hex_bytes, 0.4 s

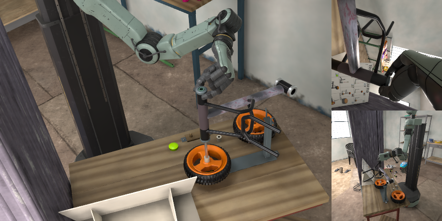R 16 857 1057, -77 47 -43, 49 -1 -87, 13, tips 21 33 148, 21 77 150, 8 54 76, -14 51 67. Base. Camera 1959, -8 66 75, 99 12 0

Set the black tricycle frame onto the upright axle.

8617FD82F883813842FFF800800800800800800800800800800800800800800800
